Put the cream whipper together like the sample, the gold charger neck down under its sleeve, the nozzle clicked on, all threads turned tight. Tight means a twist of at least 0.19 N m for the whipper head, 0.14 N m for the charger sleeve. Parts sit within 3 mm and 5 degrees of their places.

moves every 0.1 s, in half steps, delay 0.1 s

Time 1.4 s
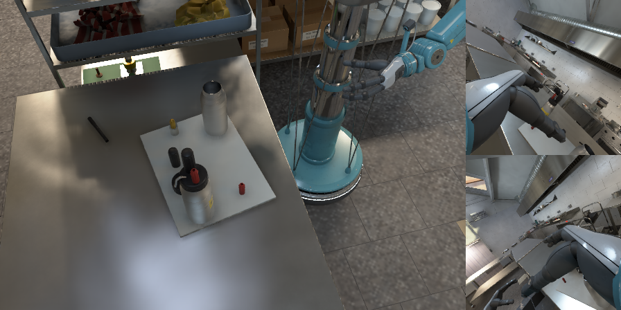C554 R515636507560522423424487437096t515488623i521606624m504606625e551665603 L564679439403517516518511598096t515512623i521394624m504394625e662640494

hold
B501503500
B503510501
B505521503
B508531505
B510540506
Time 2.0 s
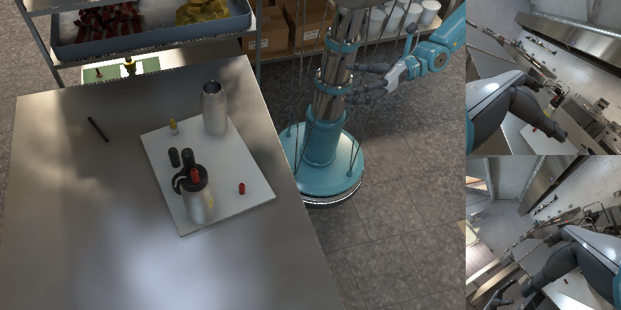C554 R516636501560521423424487436096t515488623i521606624m504606625e552665598 L565678434403518516518511598096t515512623i521394624m504394625e663640490

B512548507
B514554508
B516558508
B516561509
B516563509
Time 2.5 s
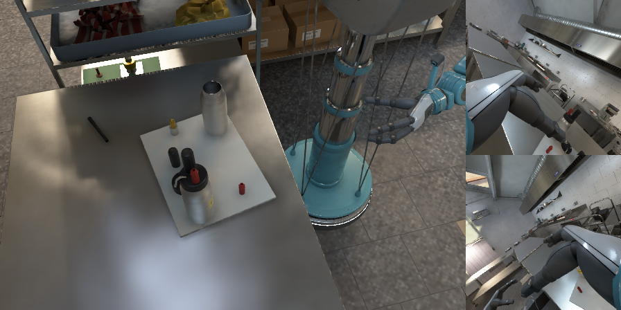C554 R522636468563522425426487434096t515488623i521606624m504606625e554665569 L573679403402517513515511598096t515512623i521394624m504394625e669640464

B516563509
B516561509
B515557508
B513552507
B511545507
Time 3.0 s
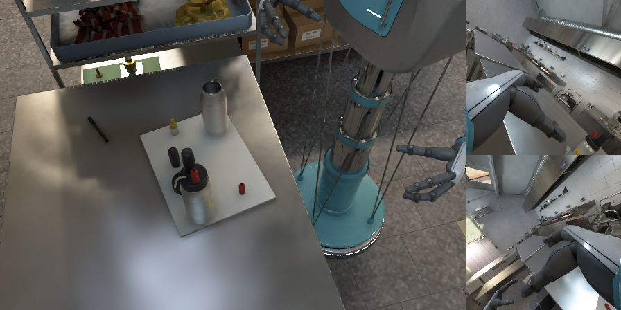C554 R530636431565522427428487432096t515488623i521606624m504606625e559665532 L583679367402517510512511599096t515512623i521394624m504394625e677640431

B510537506
B508528504
B505519503
B502509501
hold
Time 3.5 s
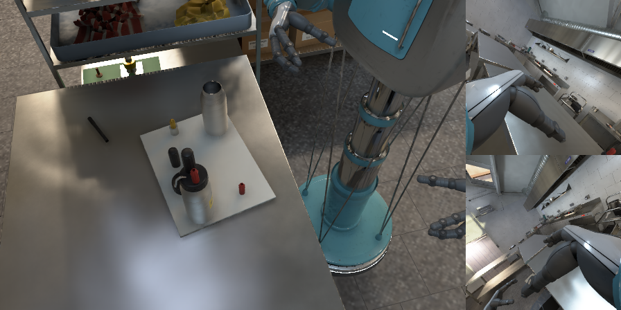C554 R534636412566522429429487430096t515488623i521606624m504606625e562665512 L588679349402517508510511599096t515512623i521394624m504394625e682640414

hold
hold
hold
hold
hold
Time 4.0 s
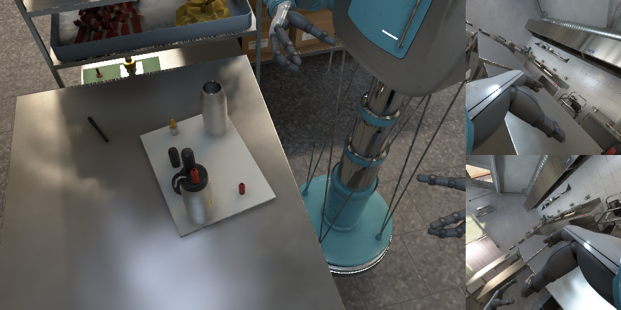C554 R534636413566522428429487431096t515488623i521606624m504606625e562665512 L588679350402517508510511599096t515512623i521394624m504394625e682640413

hold
hold
hold
hold
R500504500e493502507 L500504500
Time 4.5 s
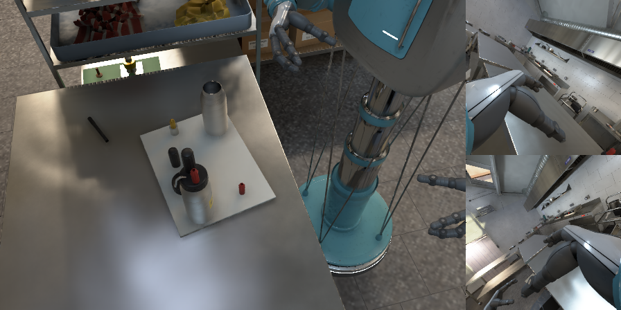C554 R534636413566522428429487431096t515488623i521606624m504606625e562665512 L588679350402517508510511599096t515512623i521394624m504394625e682640413

R500512500e478508521 L500512500e503508494
R500522500e470516529 L500522500e504516490
R500532500e467526529 L500530500e507526490
R500540500e470534526 L500540500e504534490
R500548500e474536525 L500548500e502540490
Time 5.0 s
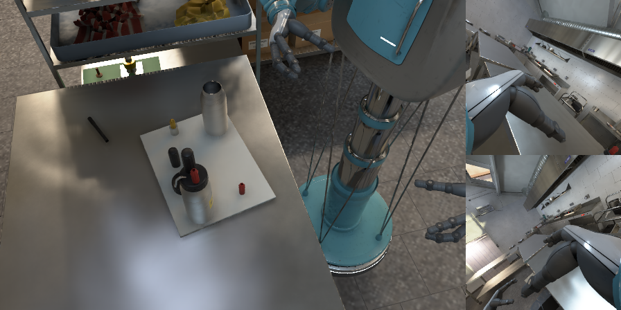C554 R534642413566522428429487430096t515488623i521606624m504606625e556669517 L588684350402517508510511599096t515512623i521394624m504394625e683644412

R500552500e477534525 L500554500e499542490
R500548500e481534518 L499546501e499540493
R499542501e484534512 L500540500e502538496
R500540500e486536511 L500540500e502536496
R500538500e486536508 L500540500e503536494
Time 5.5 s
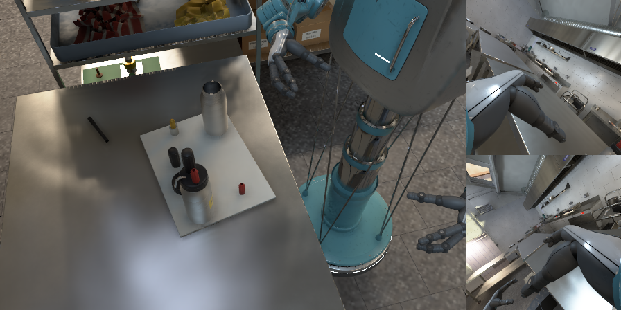C554 R534655413566522428429487431096t515488623i521606624m504606625e551678523 L588697350402517508510511599096t515512623i521394624m504394625e683654410

R500540500e486536508 L500542500e502536496
R500540500e486536508 L500540500e502536496
R500542500e487536507 L500540500e502538496
R500542500e488538508 L500542500e500538494
R500540500e487538507 L500540500e502538496
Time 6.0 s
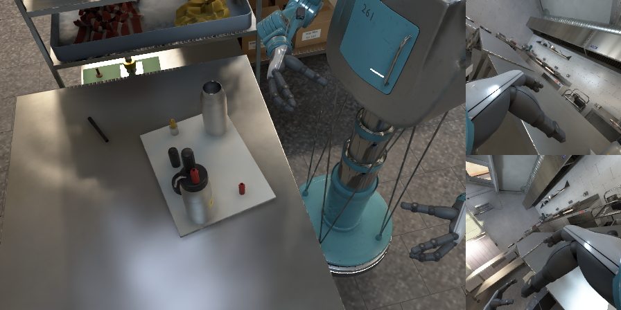C554 R534666413566522428429487431096t515488623i521606624m504606625e547688525 L588708350402517508510511599096t515512623i521394624m504394625e683665408

R500544500e486538508 L500544500e499538496
R500544500e486538508 L500544500e499538496
R500542500e487538507 L500542500e500538494
R500542500e487538507 L500542500e500536494
R500542500e487538507 L500542500e500536494
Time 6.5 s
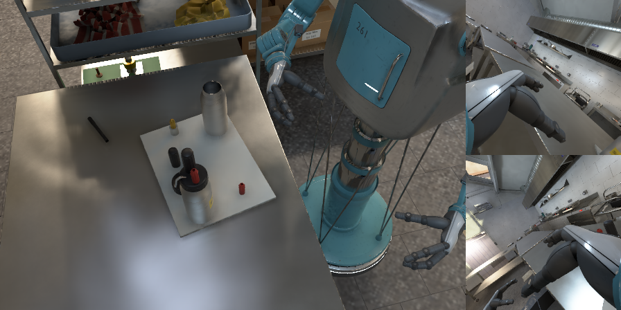C554 R534677413566522428429487431096t515488623i521606624m504606625e543698527 L588720350402517508510511599096t515512623i521394624m504394625e683675407

R500542500e487538507 L500544500e500536494
R500540500e486536505 L500540500e500536494
R500540500e484536507 L500540500e500534494
R500534500e483536505 L500534500e502532496
R500526500e483534502 L500526500e504526496
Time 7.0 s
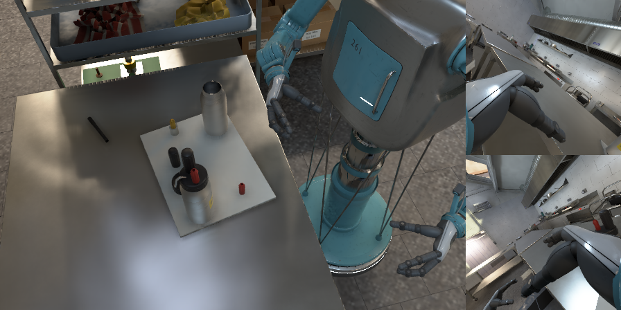C554 R534689413566522428429487431096t515488623i521606624m504606625e540708529 L588731350402517508510511599096t515512623i521394624m504394625e683685405

R500516500e484518504 L500516500e503516494
Re489502505 Le500504494
hold
hold
hold
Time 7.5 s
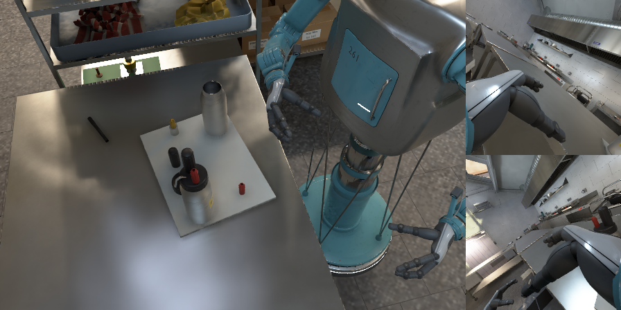C554 R534691413566522428429487431096t515488623i521606624m504606625e536712530 L588734350402517508510511599096t515512623i521394624m504394625e683688404

hold
E497500
E480497
E450492
E417487
E391483
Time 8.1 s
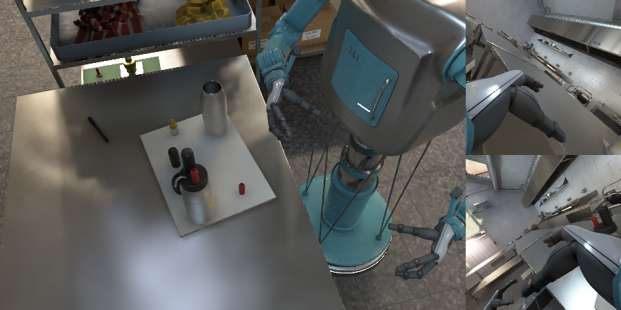C554 R534691413566522428429487431096t515488623i521606624m504606625e536712530 L588734350402517508510511599096t515512623i521394624m504394625e683688404

E380482
E386482
E408486
E442491
hold
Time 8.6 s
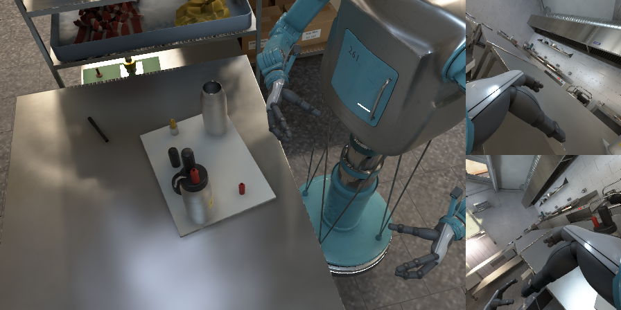C554 R534691413566522428429487431096t515488623i521606624m504606625e536712530 L588734350402517508510511599096t515512623i521394624m504394625e683688404

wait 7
Ri501500500m501500500
Ri502500500
Ri502500500m502500500
hold
hold
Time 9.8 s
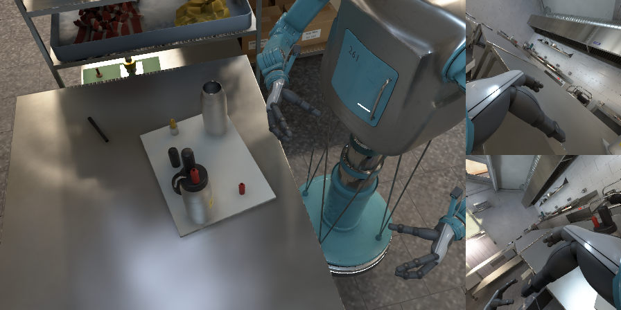C554 R534691413566522428429487431096t515488623i523605624m506606625e536712530 L588734350402517508510511599096t515512623i521394624m504394625e683688404

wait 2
R498498502508502494500 L490500510498504496500
R496494502518504489500 L477498521496508492500
R492488504535510479500 L457498538495514484500
R486482505551516472500 L440498556493522478500
R482480505559522466500 L427498567493530476500
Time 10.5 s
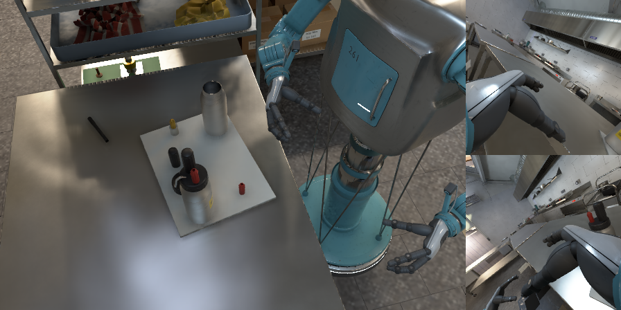C554 R534690414566526429427503432096t515488623i523606624m506606625e536713526 L583734355404524513517512598096t515512623i521394624m504394625e683689404

R482480505563526462500 L421498571493532474500
R484482507565530462500 L417498573495534476500
R484480507565532462500e419440405 L417498573497536480500
R484480507565534464500e407412423 L419498573499534482500
R484480507563536466500e404390442 L419500573501532484500
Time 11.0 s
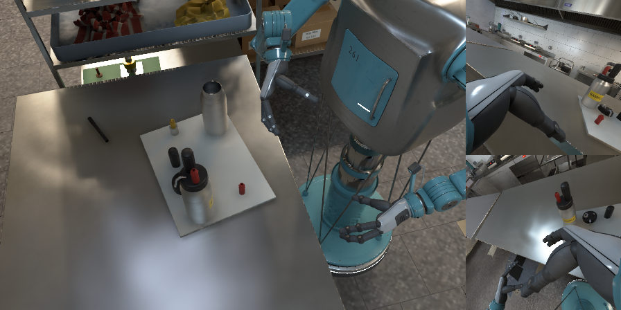C554 R529685416561544434425559470096t515488623i523606624m506606625e518704504 L563734375419545538547511588096t515512623i521394624m504394625e679694396

R482480507561540466500e416380457 L417500575500530488500
R482480507561544468500e433380462 L417500575502528490500
R482480507559546470500e447380470 L417500575504528490500
R482478505557548470500e461382477 L415502575504528490500
R482478505555550472500e473386481 L415502575506528492500
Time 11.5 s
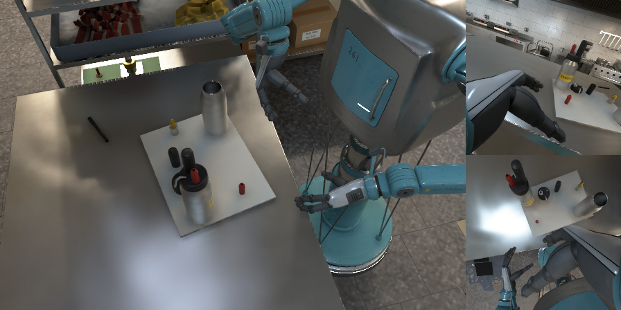C554 R524681418553562442449578536096t515488623i523606624m506606625e498673492 L541735396438553558569503572096t515512623i521394624m504394625e661708386

R484478507553552474500e483392483 L415502575508528494500
R484480507551554474500e490400488 L417504575508528494500
R482482507549556476500e498406490 L415502575510528496500
R474492511547558478500e502418496 L415500575510526498500
R463506517547560478500e504436498 L415500575508522500500
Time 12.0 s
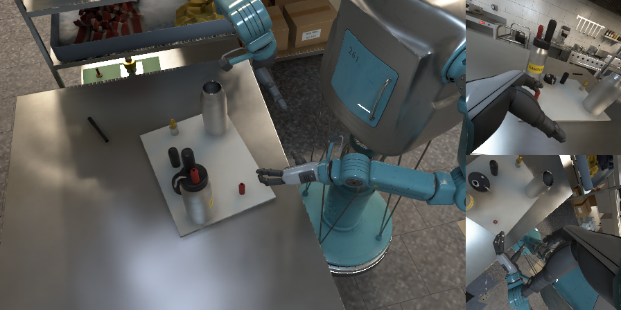C554 R519676420544576453498553585096t515488623i523606624m506606625e494645488 L520736417458551575586495552096t515512623i521394624m504394625e632717379

R449522522543564478500e504454506 L415498575506518502500e395502522
R439532526541566477500e500482510 L415494575504514504500e401492530
R437536530539566479500 L415492577502512506500
R437542530537566481500 L417496575502512508500
R435540528535566483500 L421494569502512508500
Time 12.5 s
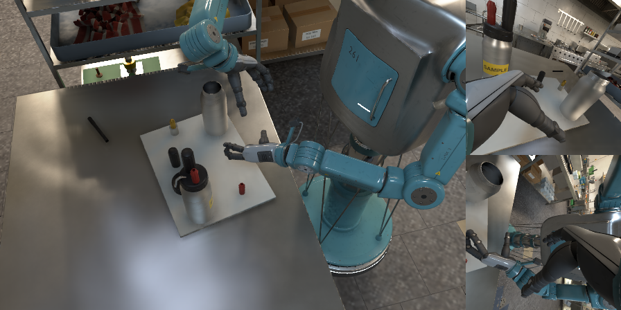C554 R505682426535586462558512581096t515488623i523606624m506606625e494636489 L498735438470547583593495536096t515512623i521394624m504394625e604717385

R435540528535568483500 L430496563502510506500
R437540528535570485500 L448496548502506504500
R437540530532570487500 L467498529502504504500
R435540530530572489500 L486500511
R435540528530572489500 L496500502
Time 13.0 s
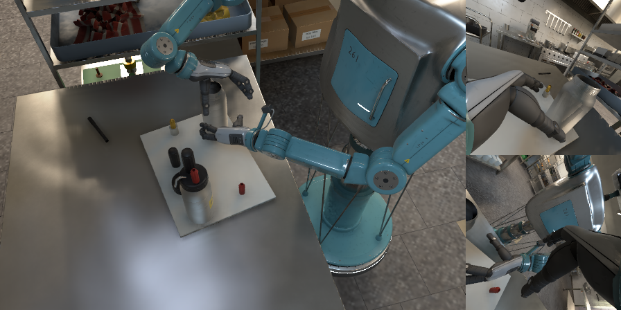C554 R487693434527592471594481528096t515488623i523606624m506606625e492645493 L482733453475544586596500528096t515512623i521394624m504394625e585712391

R437540524528572491500
R439542520526574493500
R448546506526574495500 L500500500
R456550488524576495500
R465556467522576497500
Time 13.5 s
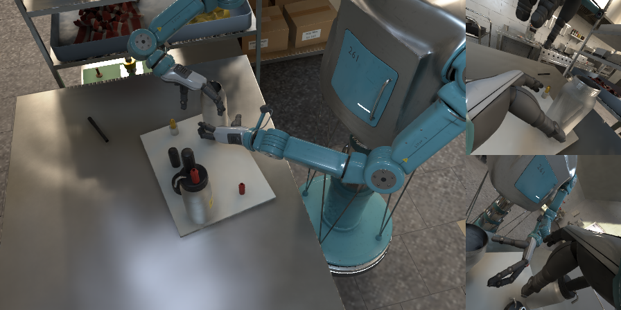C554 R470705440518597481586475456096t515488623i523606624m506606625e491651500 L481733453475544586596500528096t515512623i521394624m504394625e584711391

R472560455520576499500
R476562451518576501500
R476562449516578501500
R476562449516578503500
R476562447516578505500
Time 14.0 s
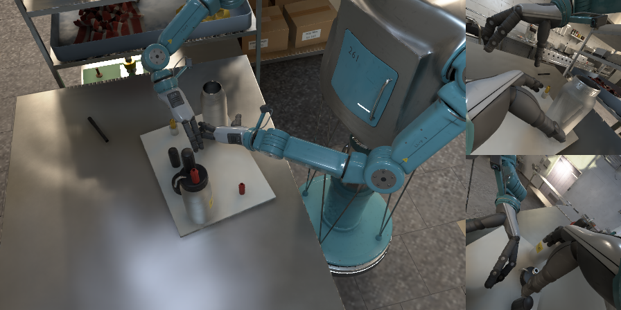C554 R461721430510599490534488407096t515488623i523606624m506606625e491655504 L482733453475544586596500528096t515512623i521394624m504394625e584711391

R478562447514578507500
R480562449512574508500
R484560457508560508500
R487554468504544506500
R491542482502524504500
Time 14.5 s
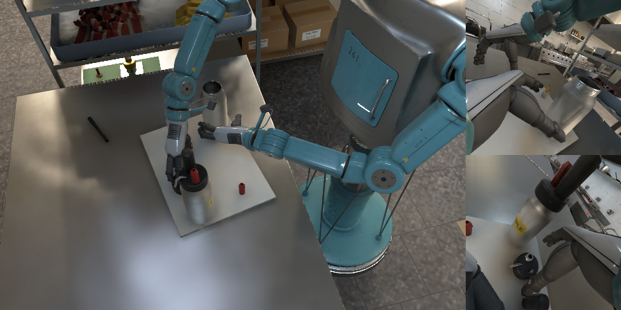C554 R455738417502600499467500405096t515488623i523606624m506606625e493652492 L482733453475544586596500528096t515512623i521394624m504394625e584711391

R496528492502510504500
hold
R502504500
hold
hold
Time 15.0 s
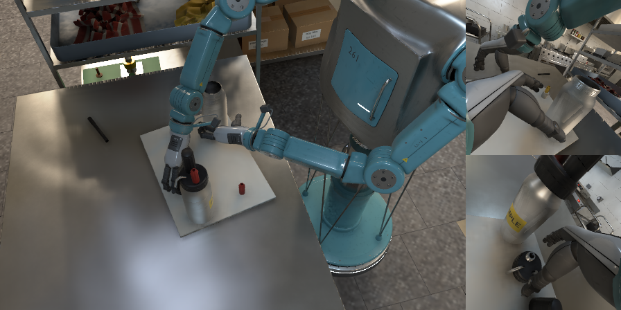C554 R454745415500600500456500410096t515488623i523606624m506606625e495653485 L482733453475544586596500528096t515512623i521394624m504394625e584711391

R498506500 L498500508
R498512500 L495502518e490496508
R498522500 L491504534e482492513
R498526500 L486504544e477488523
R500530500 L486506550500500498500e475486529
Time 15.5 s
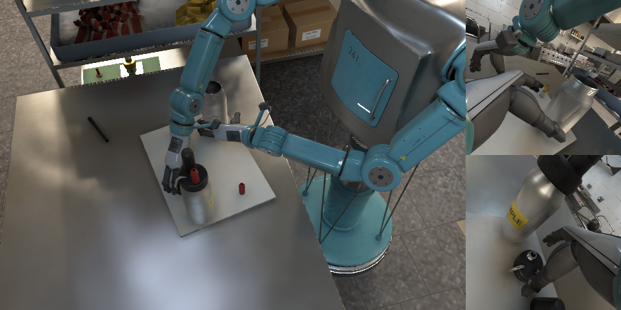C554 R453747415500600500456500410096t515488623i523606624m506606625e496657484 L480734457475544586596500528096t515512623i521394624m504394625e582710393

R500530500 L486508552e473484531
R500532500 L486508550e475484531
R500530500 L486506546e475484531
R500522500 L489506536e481488525
R500512500 L493504524e487492518
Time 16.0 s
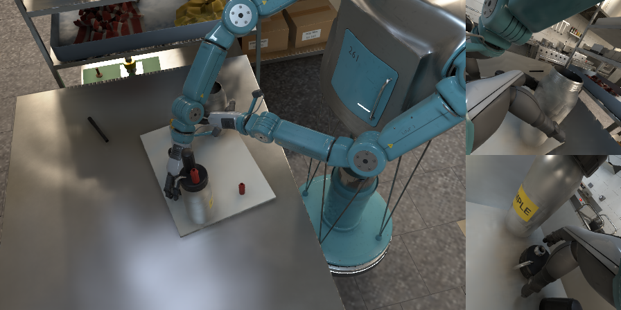C554 R453756415500600500457500410096t515488623i523606624m506606625e498666483 L477736470475544586596499528096t515512623i521394624m504394625e575706401

R500506500 Le494494508
L500500502
hold
hold
Rt500504501i500492501m500495500 L500500502t500495501m500506500
L500498502t500489501m500511500
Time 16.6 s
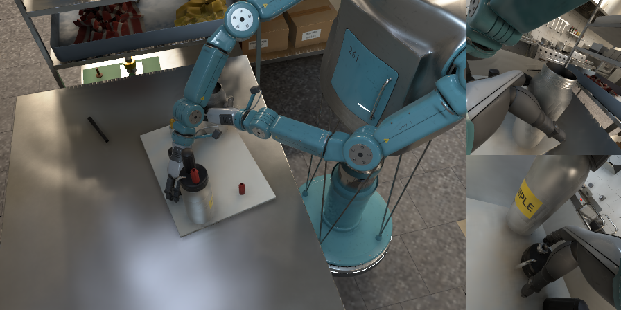C554 R453757415500600500457500410096t515488623i523606624m506606625e499668483 L476736473475544586596499528096t515512623i521394624m504394625e574705404

Rt500504501i501493501m500495500 Lt500489501m500512500e498500496
Rt500507500i501495500m500495500 Lt500487500m500512500
Rt500506500i500495500m500495500 Lt500488500m500512500
Rt500505500m500495500 Lt500488500m500512500
Rt500505500i500496500m500495500 Lt500497500i500503501m500499500
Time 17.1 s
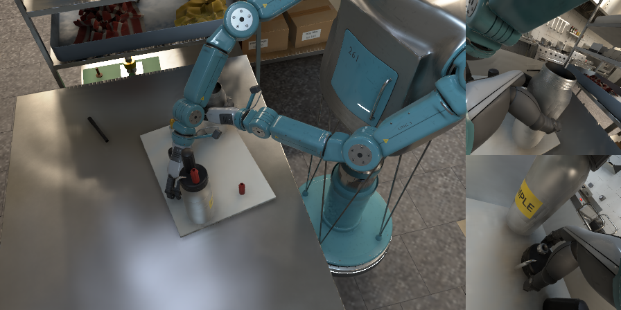C554 R453757415500600500457500410084t515497624i524594626m506598625e499668483 L476736474475544586596499528080t515497624i521394624m504410625e573705403

Rt500506500i500495500m500495500 Lt500491500i500507502m500501499
Rm500495500 Lt501484500i500510503m500504499
Rt500505500i500496500m500495500 Lt501482500m500506500
Rt500505500i500495500m500495500 Lt501482499i500508502m500509499
Rt500502500m500495500 Lt501481499
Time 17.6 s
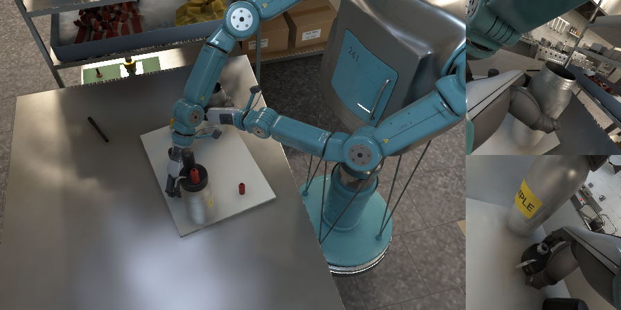C554 R453757415500600500457500410071t515503624i524588625m506591625e499668483 L476736473475544586596499528076t515495624i521398625m504410625e573705403

Rt499500500i500501500m500495500 Lm500507499
Ri500501500m500495500 Li500505501
Rt500507500i500497500m500499500
Rt501515500i500494500m500496499
Rt501520499i499491500m500494499
Rt501517500i499492500m500493499
Rt501517499i499491500m500491499 L500502500
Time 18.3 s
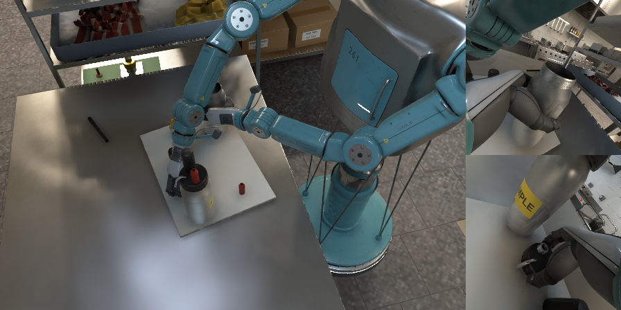C554 R453757415500600500457500410065t515507624i524586625m506587625e499668483 L476736473475544586596499528073t515494624i521401626m504410625e573705403

L500506500e496496498
R500492500 L500508500e494494496
R500480500500498498500 L500510500e496496498
R500462504500494500500 L500510500e498498500
R504448510500486500500
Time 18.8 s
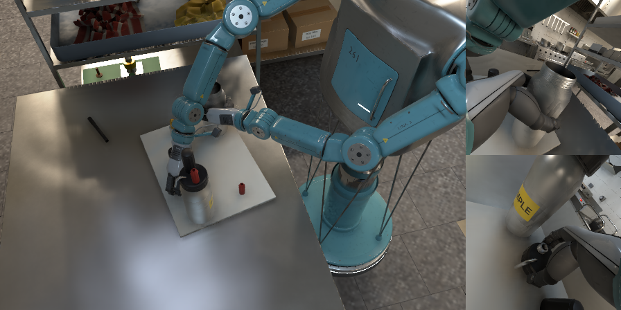C554 R454755415500600500458500409064t515507624i524586626m506586625e498666483 L476736473475543587596500528073t517494624i521401626m504410625e572704402

R509438524500470498500 Lt498482499i500503501m500509500
R519432537500452498500
R524428547500436500500
R528426553500426500500
R530428557500422498500
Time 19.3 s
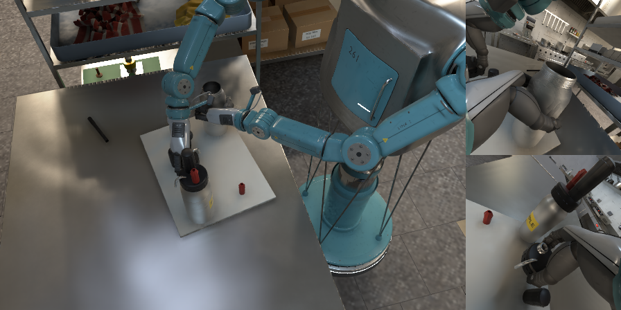C554 R458737424500600500497500400064t515507624i524586626m506586625e492656498 L476736473475543587596500528074t517494624i521399626m505410625e572704402

R530428557500422498500
R528428557500420498500
R528428557500420498500
R526436553500422498500
R522444547500422498500 Lt497482499m500508499
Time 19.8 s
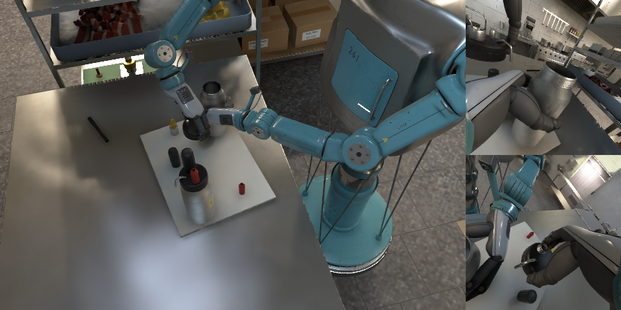C554 R466718439500600500564500423064t515507624i524586626m506586625e491650507 L476736473475543587596500528074t517494624i521399626m505410625e572704402

R517462537502420498500
R513474526502420498500
R509484520502422498500
R507488518500422500500
R507490518500422500500
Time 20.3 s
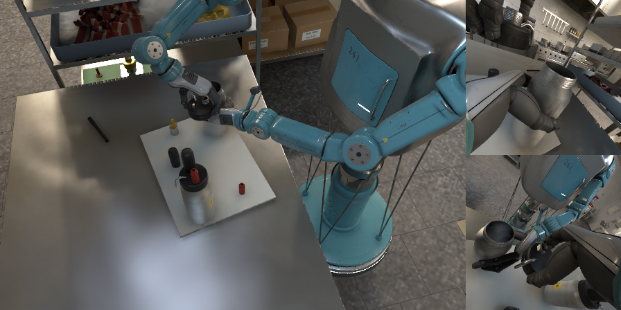C554 R470710447500600500599500485064t515507624i524586626m506586625e491648497 L476736473475543587596500528074t517494624i521399626m505410625e572704402

R505490518502422500500
R505490518502422500500e507482466
R505490518502422500500e505476480
R507488518500422500500e500474496
R505490516500422498500e502474504 Lt496482499i500504501m499508500
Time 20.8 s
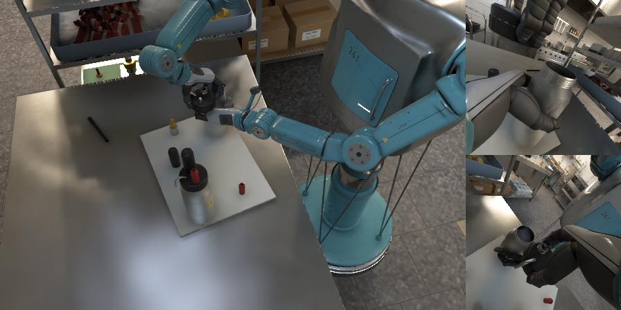C554 R471707452500600500583500555064t515507624i524586626m506586625e493644489 L476736473475543587596500528074t517494624i521399626m505410625e572704402

R505490518500422500500e498466506
R505490518500424500500e501452514
R505490520500424500500
R505494520500424500500
R503496518500424500500
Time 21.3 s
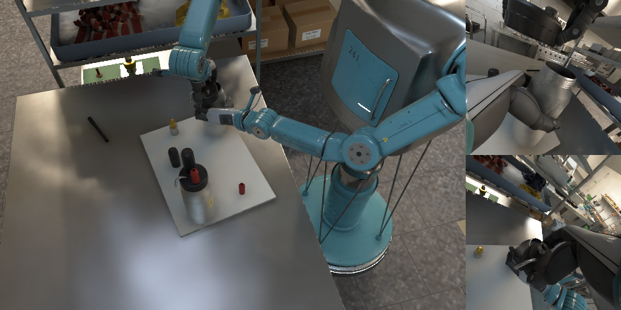C554 R473704457500600500525500597064t515507624i524586626m506586625e493634492 L476736473475543587596500528074t516494624i521400626m504410625e572704402

R503496518500424500500
R505496520500424500500
R505498520500424498500
R503498520500422498500
R503496520500422500500
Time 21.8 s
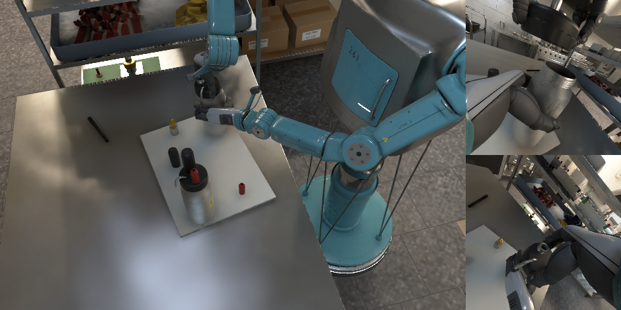C554 R474704462501600500455500589064t515507624i524586626m506586625e493627503 L476736474475543587596500528074t516494624i521400626m504410625e572704402

R505496520500424500500
R505498520500424500500
R503498520500424500500
R503498520498424498500e512524599
R503500520498428498500e516540603
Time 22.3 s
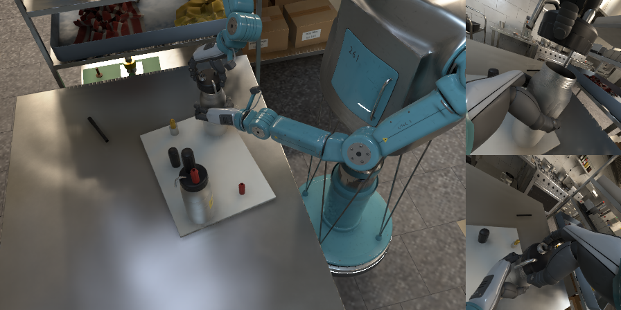C554 R475703467500600500407500536064t515507624i524586626m506586625e495623521 L476736473475543587596500528074t516494624i521400626m504410625e572704402

R503504518500438500500e519538589
R502502510500462502500
hold
hold
hold
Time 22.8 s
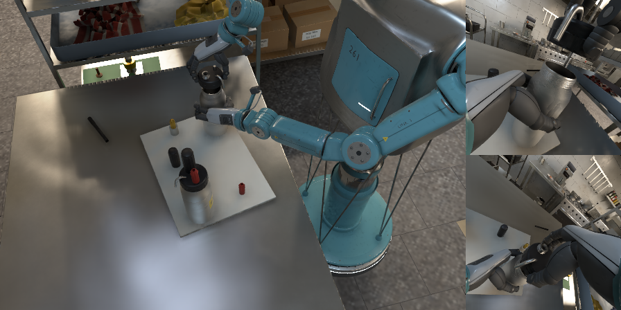C554 R476703470500600500400500500064t515507624i524586626m506586625e498630540 L476736474475543587596500528074t516494624i521400626m504410626e572703403

hold
Lt495482499m500508500
R498500500
R498502500
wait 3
R500512502500490500500
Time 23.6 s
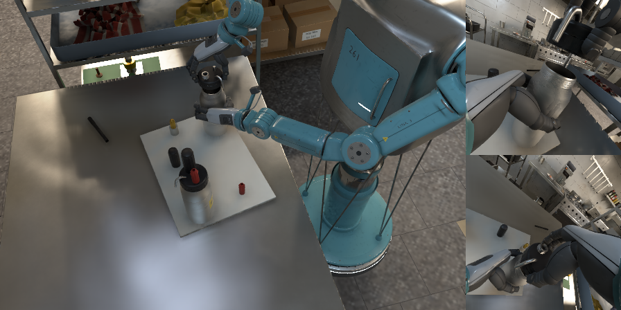C554 R476704470500600500400500500064t515507624i524586626m506586625e498630539 L476736474475543587596499528074t516494624i521400626m504410626e572703403

R500524504500482500500e505522522
R500524506e503528520
R498516502e500520510
R500508500e498512500
R500504500500500500500e500504500
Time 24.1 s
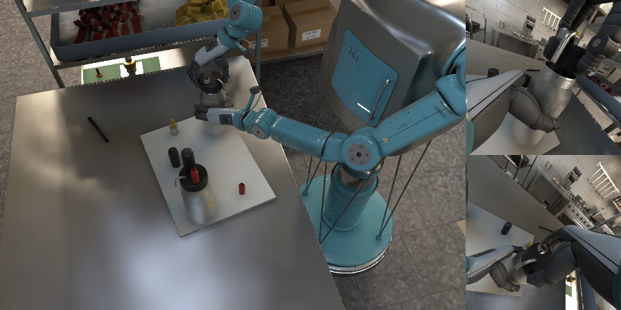C554 R476708471500600500400500492064t515507624i524586626m506586625e498635542 L476736474475543587596499528074t515494624i522399626m505410626e572704402

hold
hold
hold
hold
R498502500
R498504500
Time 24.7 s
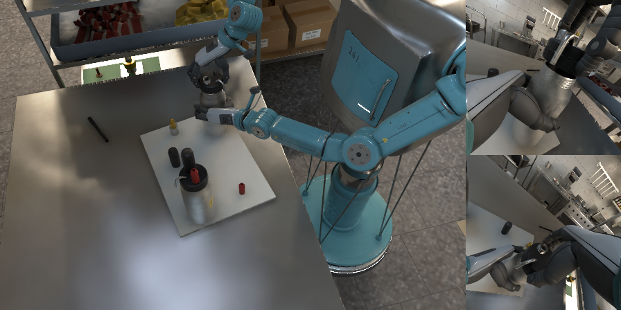C554 R476709471500600500400500492064t515507624i524586626m506586625e498635542 L476736474475543587596499528074t515494624i522399626m504410626e572704402

R498510500
R498516500
R500518500 Lt497482499m500509499
R500518500
R500514500
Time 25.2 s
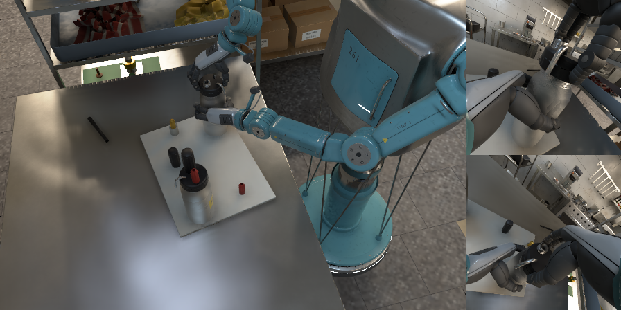C554 R476712471500600500400500492064t515507624i524586626m506586625e498637542 L476736474475543587596499528074t515494624i522399626m505410626e572704402

R500510500
hold
hold
R498504500500514500500t502519499i499490499
R500506500500534500500t502520499i499489499m500491499
